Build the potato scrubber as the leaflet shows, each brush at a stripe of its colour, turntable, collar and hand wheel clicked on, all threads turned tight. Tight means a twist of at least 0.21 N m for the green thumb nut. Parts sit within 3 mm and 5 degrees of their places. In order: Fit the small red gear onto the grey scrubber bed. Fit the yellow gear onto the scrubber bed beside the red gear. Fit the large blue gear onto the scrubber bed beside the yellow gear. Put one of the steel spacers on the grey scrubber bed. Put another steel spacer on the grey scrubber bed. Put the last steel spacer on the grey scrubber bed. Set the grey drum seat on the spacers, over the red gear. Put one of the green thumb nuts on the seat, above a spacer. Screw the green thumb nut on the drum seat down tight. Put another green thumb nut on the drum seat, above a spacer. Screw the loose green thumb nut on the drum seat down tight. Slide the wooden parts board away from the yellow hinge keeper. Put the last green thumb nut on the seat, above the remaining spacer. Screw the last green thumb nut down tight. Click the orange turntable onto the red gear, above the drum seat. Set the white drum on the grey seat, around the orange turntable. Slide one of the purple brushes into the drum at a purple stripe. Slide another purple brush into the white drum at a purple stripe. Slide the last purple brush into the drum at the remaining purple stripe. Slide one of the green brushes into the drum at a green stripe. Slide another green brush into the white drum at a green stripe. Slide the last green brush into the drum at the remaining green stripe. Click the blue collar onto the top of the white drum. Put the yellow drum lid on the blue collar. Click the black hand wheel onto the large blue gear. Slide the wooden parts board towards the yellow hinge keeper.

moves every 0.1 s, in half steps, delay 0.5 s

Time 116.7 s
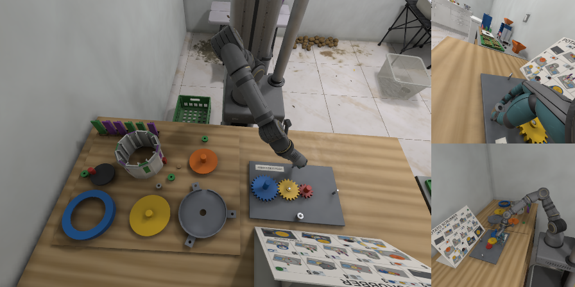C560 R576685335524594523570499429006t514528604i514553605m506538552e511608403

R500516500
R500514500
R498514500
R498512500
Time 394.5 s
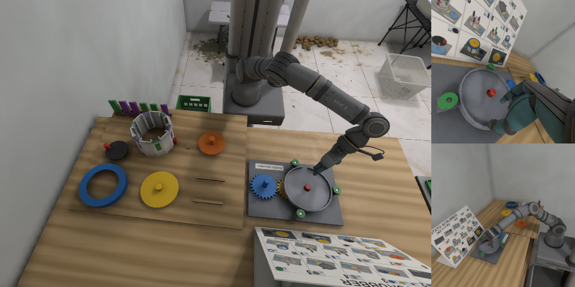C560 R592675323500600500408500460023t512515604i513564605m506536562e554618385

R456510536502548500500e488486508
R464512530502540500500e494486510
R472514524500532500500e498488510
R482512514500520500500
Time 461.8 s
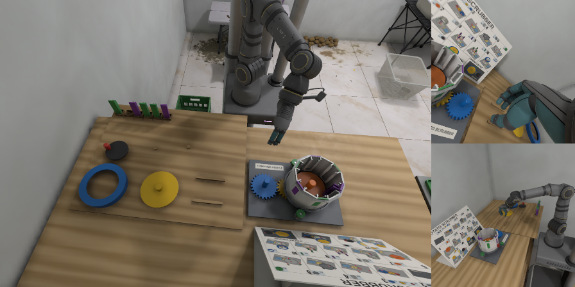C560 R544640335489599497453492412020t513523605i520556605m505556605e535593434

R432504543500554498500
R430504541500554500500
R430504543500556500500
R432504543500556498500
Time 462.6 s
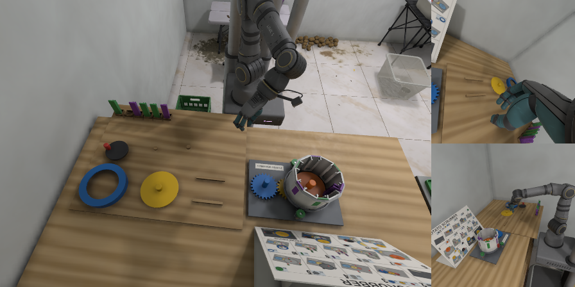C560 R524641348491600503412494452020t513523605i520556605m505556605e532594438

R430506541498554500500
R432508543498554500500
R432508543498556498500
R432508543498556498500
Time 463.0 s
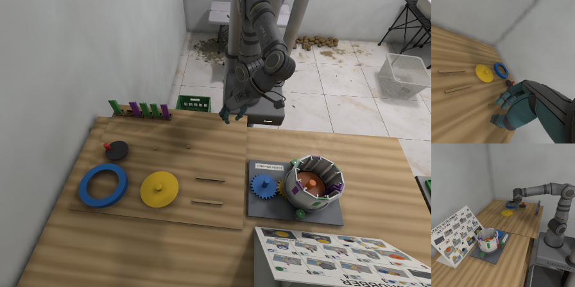C560 R513642354493600505402495479020t513523605i520556605m505556605e532594438

R432508543498554498500
R430510543498554500500
R430510543500554500500
R430510543498554500500
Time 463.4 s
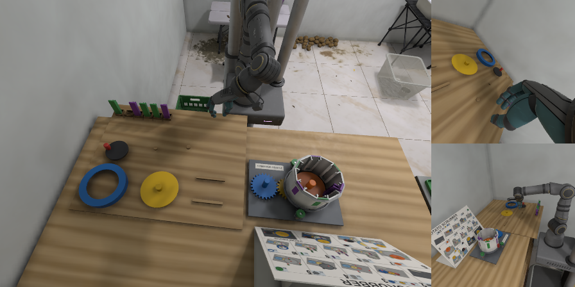C560 R503643361495600505400495508020t513523605i520556605m505556605e533594438

R430510543498554500500
R432512543498554500500
R432512543498554500500
R432514543498554500500
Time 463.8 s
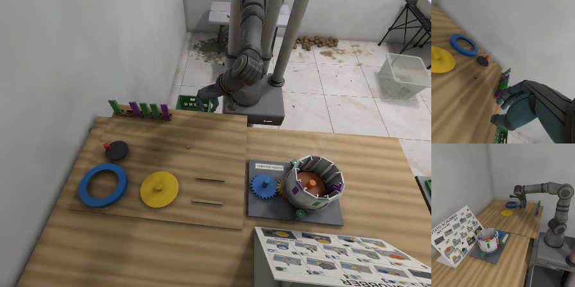C560 R492645368498600505408496539020t513523605i520556605m505556605e534593435

R432514543498554502500
R430514543498554502500
R432516543498554502500
R432516543498554500500
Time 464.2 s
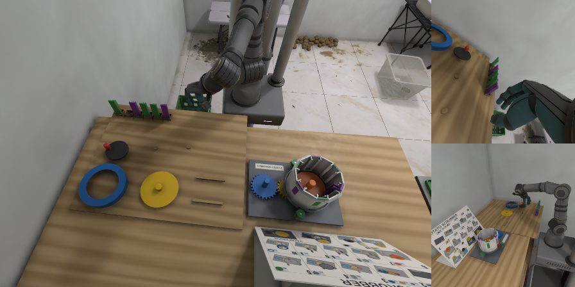C560 R483646374500600504421497561020t513523605i520556605m505556605e535593431

R432518543498554500500
R432520543498554502500e481526422
R432524543498554502500e473530422
R432528543498554502500
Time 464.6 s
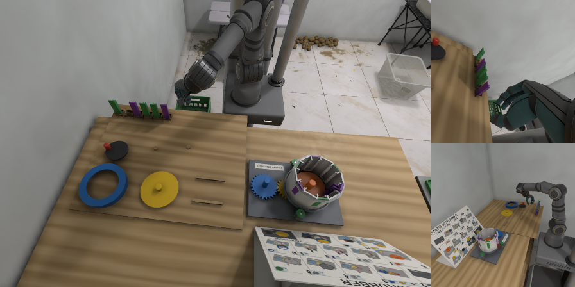C560 R472648381500600503442498581020t513523605i520556605m505556605e535594424

R432532543498554502500
R432544543498554502500
R438556541498550502500
R452564530500538502500
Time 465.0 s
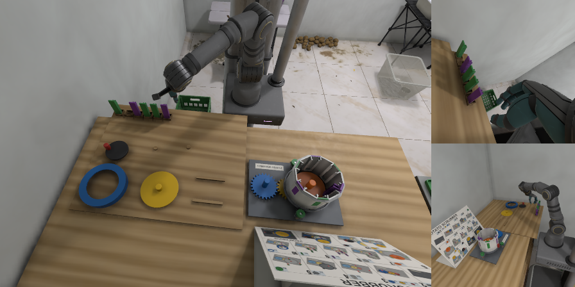C560 R462651387501600502467499594020t513523605i520556605m505556605e533597414

R470564520500524502500
R486548508
hold
hold
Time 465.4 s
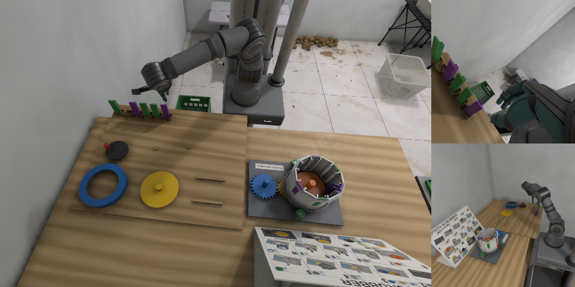C560 R452656394501600501495499600020t513523605i520556605m505556605e527602403

R500504500
hold
R500500500
hold
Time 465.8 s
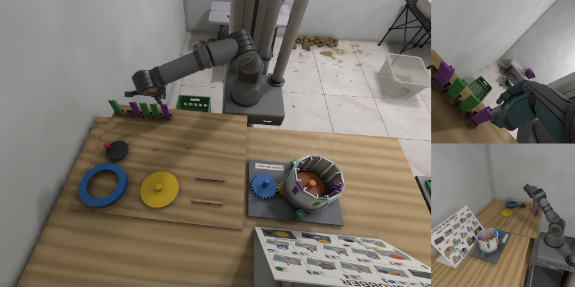C560 R447665397500600501509499600020t513523605i520556605m505556605e520608397

hold
hold
hold
hold
R502514502500498500500
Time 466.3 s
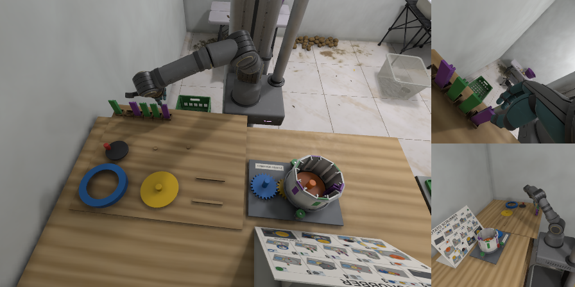C560 R447666397500600500509500600020t513523605i520556605m505556605e520608397

R504530504
R504542504498496500500
R502542502
R502530500
R502518500500500500500
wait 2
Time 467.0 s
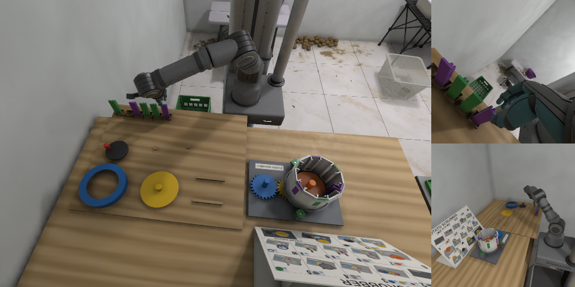C560 R447669397500600500509500600020t513523605i520556605m505556605e520608397

hold
Rt500506500i500495500m500495500
hold
Rt500506500i500495500m500495500
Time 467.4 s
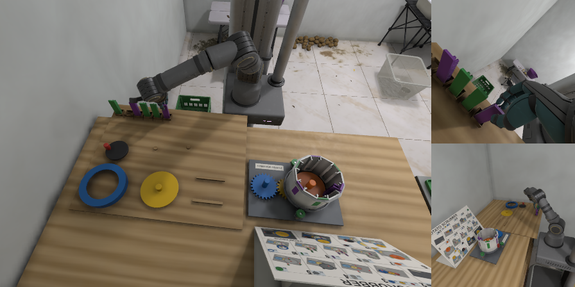C560 R448673398500600500508500600020t513523605i520556605m505556605e521608396

Rt500506500i500494500m500495500
Rt500505500i500495500m500495500
R498500498i500494500m500495500
Rt500500499i500494500m500495500
Rt500501500
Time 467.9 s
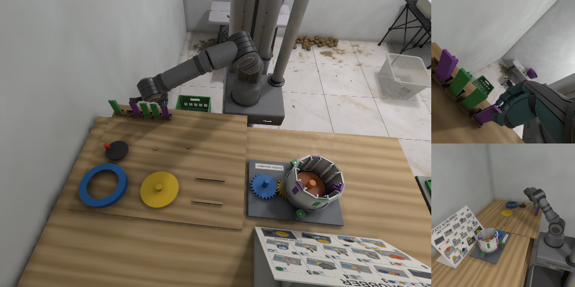C560 R448673398500600500508500600010t513528605i520551605m505551605e521608396

Rt501510497i499497498m500497498
Rt502518494i498496497m500496497
Rt502523491i498494496m499494496
Rt502520492m499493496
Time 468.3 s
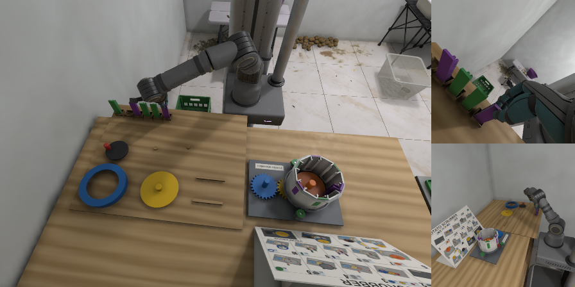C560 R448673398500600500508500600003t513531605i520546606m505547606e521608396

Ri498491496m499491495
hold
hold
hold
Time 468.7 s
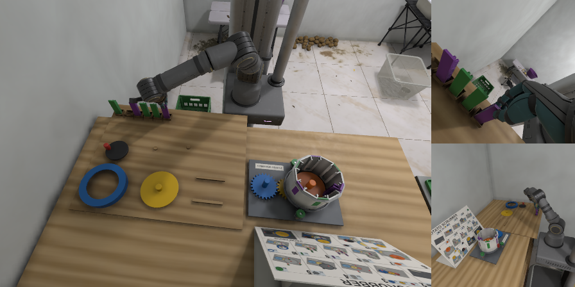C560 R447673398500600500508500600000t513533605i520546605m505546605e521609396

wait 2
R504478498500498500500
R512456494500492500500
R534446482500478498500
R556450472500464498500
R574462461500454496500
R582468457500448496500
R586472455502446496500
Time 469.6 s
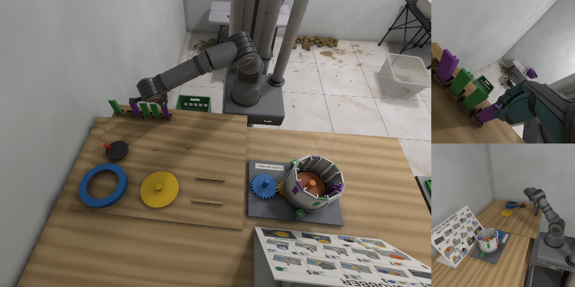C560 R447673398500600500508500600000t512533605i520545605m505546605e521609396

R586474455502446496500
R586474455502446496500
R586474455502446496500
R586474453502446496500
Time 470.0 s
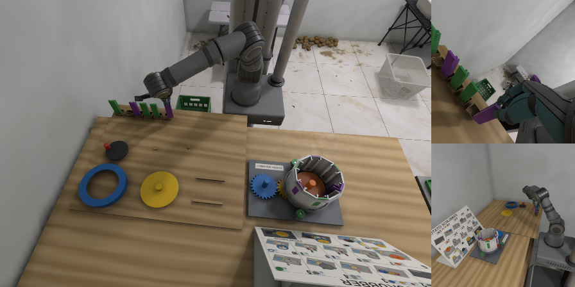C560 R456665393501600500490500599000t512533605i520545605m505546605e530601404

R586474453502446496500
R586474453502446496500
R586474455504446496500
R586474455504446496500
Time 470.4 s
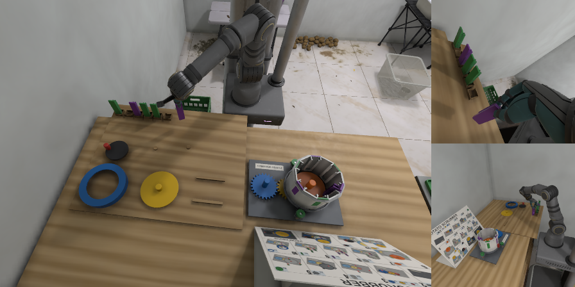C560 R469661387502600501462500593000t512533605i520545605m505546605e535595418

R586474455504446496500
R586476455504446498500
R586476453502446498500
R586476453502446498500
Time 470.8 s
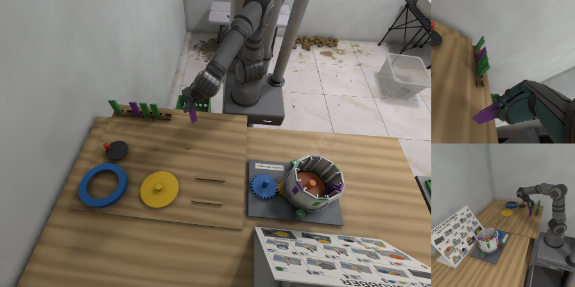C560 R480657381503600502440500580000t512533605i520545605m505546605e535594426

R586476453504446498500
R588476455504444498500
R586476455504444498500
R586476455504444498500
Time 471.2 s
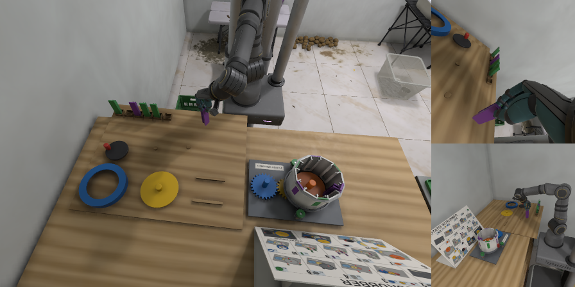C560 R495653373503600506418500557000t512533605i520545605m505546605e534593433

R586476453504446498500
R586478453504446498500
R588478453504446498500
R588478455504446500500
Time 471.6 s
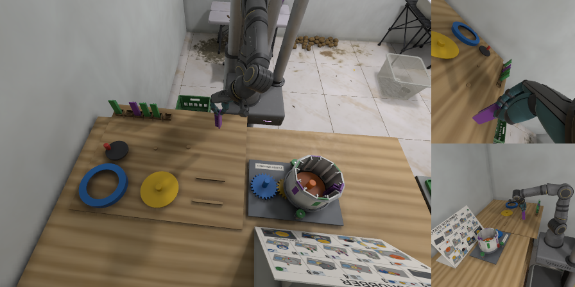C560 R507650367502600508406499534000t512533605i520545605m505546605e534593435

R586478455504446500500
R586478455504446500500
R586478453502446500500
R586478455504444500500
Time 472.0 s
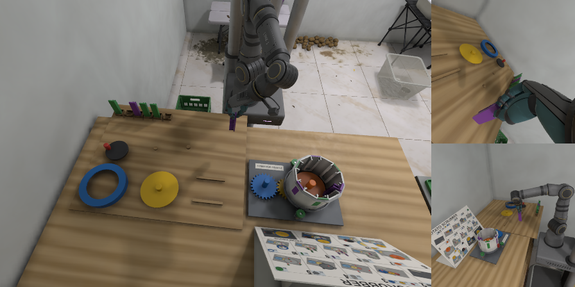C560 R520646360500599511400499506000t512533605i520545605m505546605e535593434

R588478453502444502500
R586478455504444502500
R586478455502446502500
R586480455502446502500
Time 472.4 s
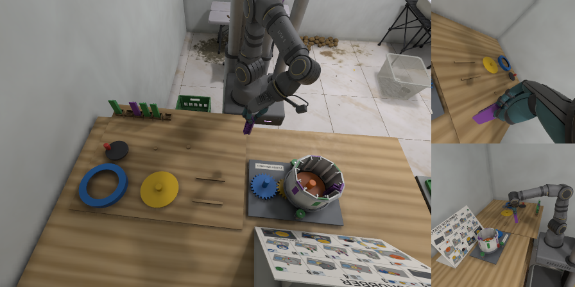C560 R533643354497599512403500477000t512533605i520545605m505546605e537593432

R586480455502446502500
R586482455502446502500
R588482455502446502500
R588482455502444502500
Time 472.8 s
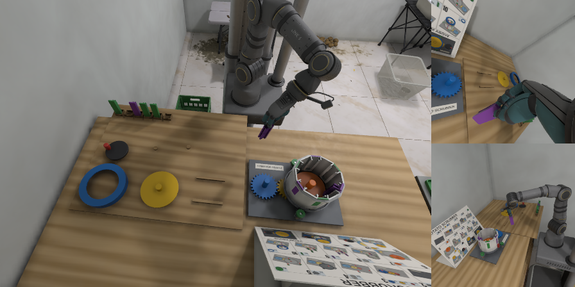C560 R548639346491599513415499447000t512533605i520545605m505546605e542593428

R586484455502444502500
R586484455502444502500
R584486457502446502500
R584492457500448502500
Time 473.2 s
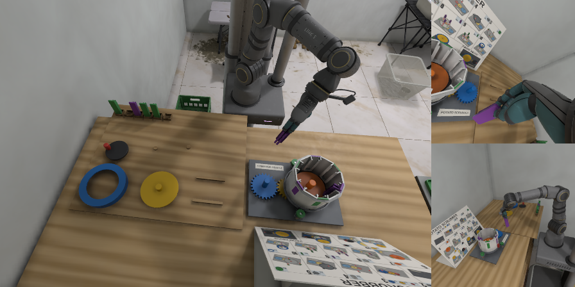C560 R561636339487598511434499425000t512533605i520545605m505546605e546594424

R578498459500450502500
R564512465500458502500
R546522476500468502500
R528522486
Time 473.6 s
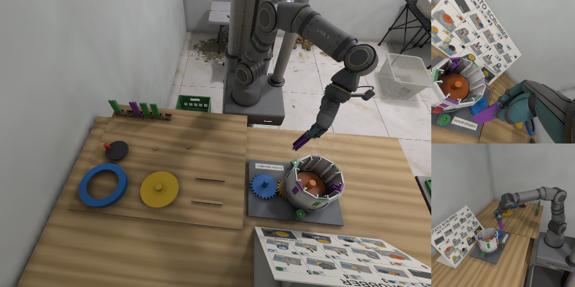C560 R573634333483598508455500411000t512533605i520545605m505546605e549595421

hold
hold
hold
hold
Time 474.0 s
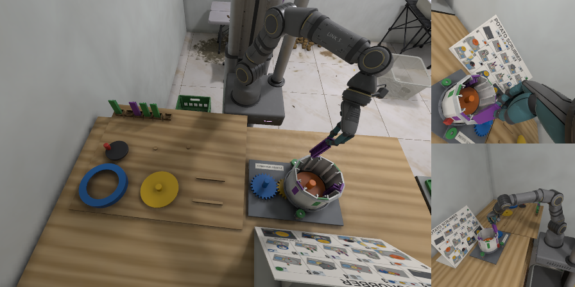C560 R586634326479598504482500402000t512533605i520545605m505546605e555598415

hold
hold
R496500500
R494500500
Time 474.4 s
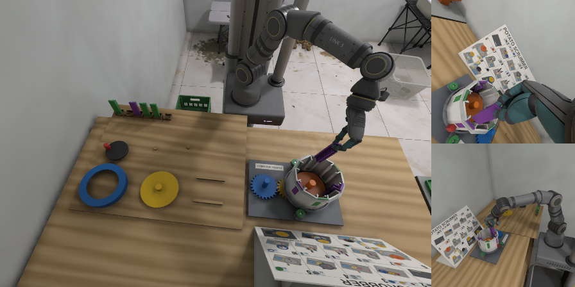C560 R589636325479598502488500401000t512533605i520545605m505546605e555598415

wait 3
R498498498
hold
hold
R498500500498500500500
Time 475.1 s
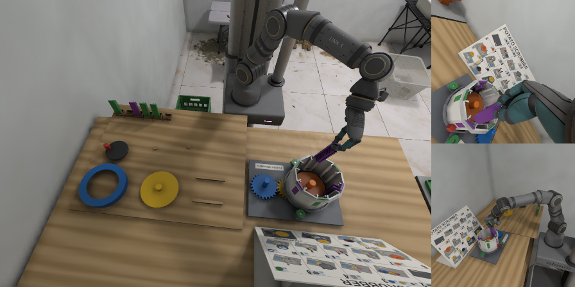C560 R589636325479598502488500401000t512533605i520545605m505546605e555598415

R496502504496500500500
R496506506494500500500
R496510506
R498512504
R500510504
R504506506
R506502508
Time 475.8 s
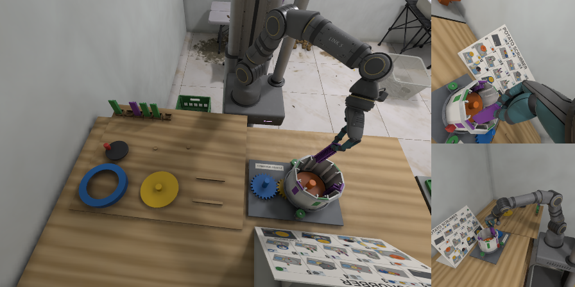C560 R588637325479598501488498401000t512533605i520545605m505546605e554597416

R506502510
R506502508
R502504506
R498508502500500498500
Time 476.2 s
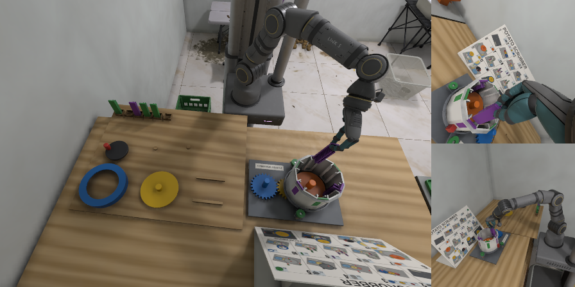C560 R589638326479598499488497401000t512533605i520545605m505546605e554597417

R494510500500502494500
R490510500500502490500
R486508500500502488500
R484506498498502486500
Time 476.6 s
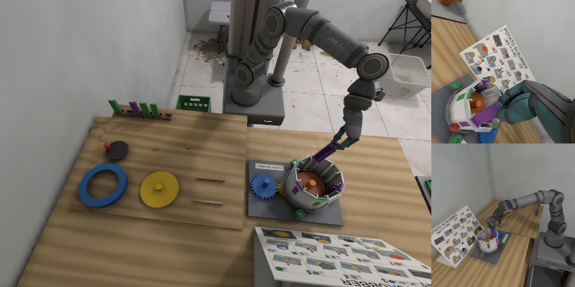C560 R590639327479598499488497401000t512533605i520545605m505546605e554597417

R482506498498502484500
R482506498498502484500
R482506498500502484500
R482506498500504486500
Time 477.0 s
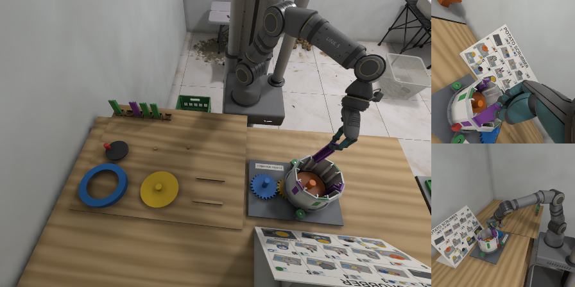C560 R589640328482598500487497401000t512533605i520545605m505546605e553596418

R482506496500504486500
R482506498498504486500
R486506498498502488500
hold
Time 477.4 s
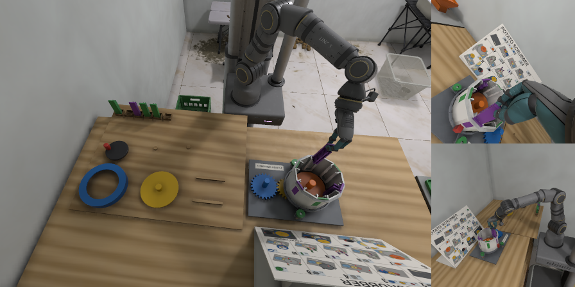C560 R587641328490600499486497401000t512533605i520545605m505546605e550595421

hold
hold
hold
hold
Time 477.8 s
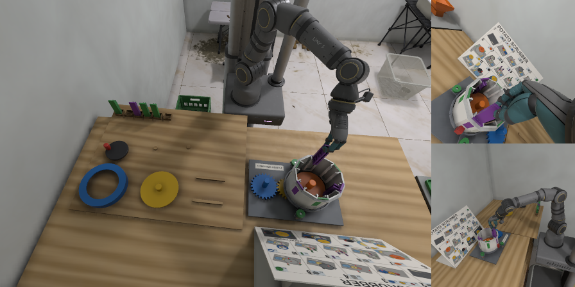C560 R585643327497600498484498401000t512533605i520545605m505546605e548595422

hold
R498518498
R498536498
R498558500
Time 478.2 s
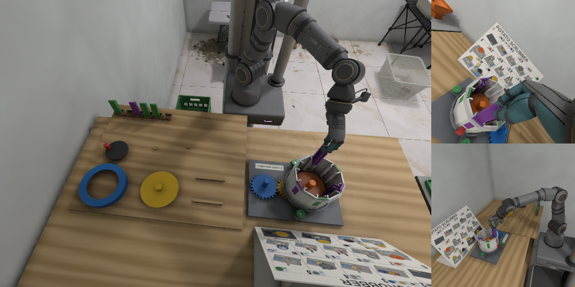C560 R585643327499600498484498401000t512533605i520545605m505546605e547594423

R498568500
R498568500
R498562500
R498544500
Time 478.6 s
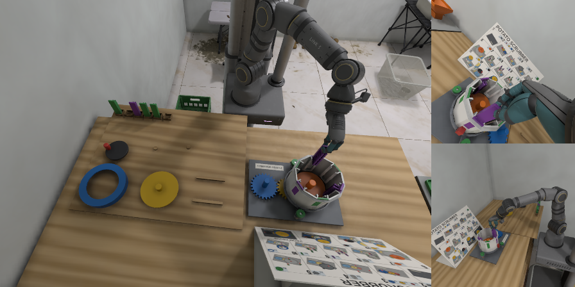C560 R585645327499600498484498401000t512533605i520545605m505546605e547595422

hold
hold
hold
hold
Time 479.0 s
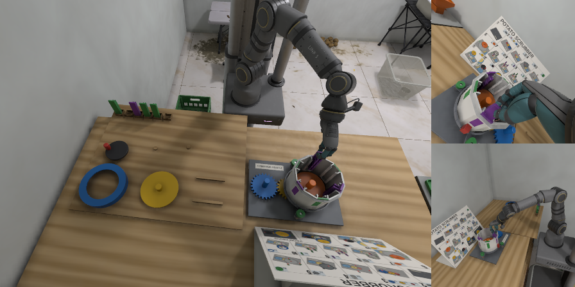C560 R585654327499600498484498401000t512533605i520545605m505546605e548595422

hold
hold
Rt502513495i498494497m500494497
Rt501504499i499498499m500498499
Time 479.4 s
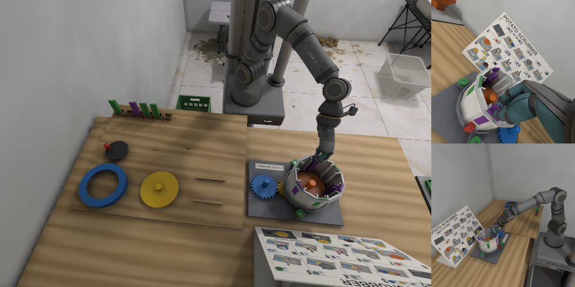C560 R585658327499600498484498401000t512533605i520545605m505546605e548595421

Rt500499500i500501500m500501500
Rt500499500i500501500m500501500
Rt500498500i500502500m500502500
Rt500498500i500502500m500502500
Rt500493500i500506500m500506500
Rt500494500
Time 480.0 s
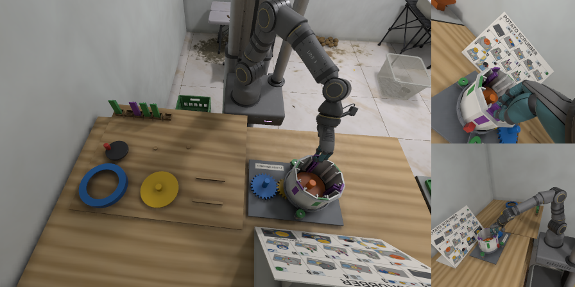C560 R585658327499600498484498401001t513532605i520546605m505546605e548595421

Rt500496499
hold
hold
hold
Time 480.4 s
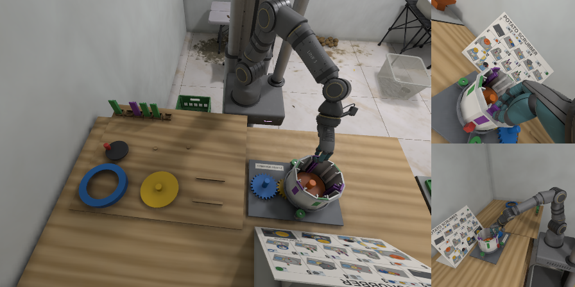C560 R585658327499600498484498401008t512529605i520549605m505549605e548595421

hold
R496496498t500499500i500501500m500501500
R490476496502500500500t500498500i500502500m500502500
R478456492504502502500
R444454478508504506500
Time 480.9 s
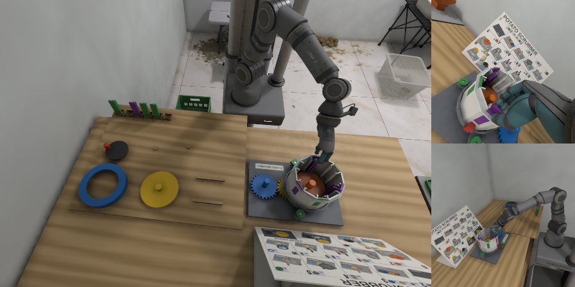C560 R585658327499600498484498401016t512525604i520553605m505553605e548595421

R408466469514508510500
R376486461518510512500
R358500461522512510500
R350508465524510508500
R346512473524510506500e498510464
R346514479524508504500
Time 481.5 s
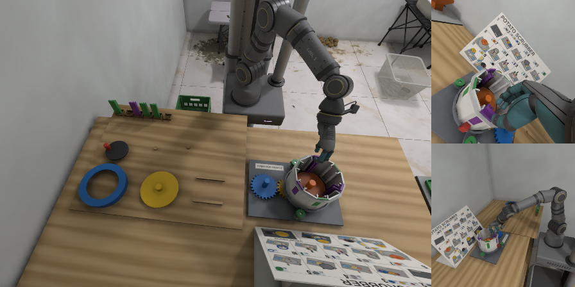C560 R582654326498600499483499401019t512523604i520555605m505555605e548595421

R346514487522506504500
R346514495522506500500
R344516501522506498500
R344518509520504496500
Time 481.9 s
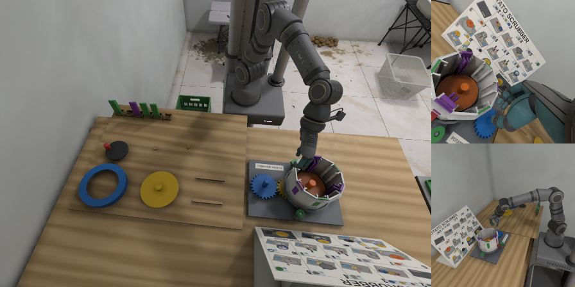C560 R562652321493599510477508403020t512523604i520555605m505555605e547596417

R344518515518502494500
R346516523516502490500
R348516531514500488500
R348516537512500488500
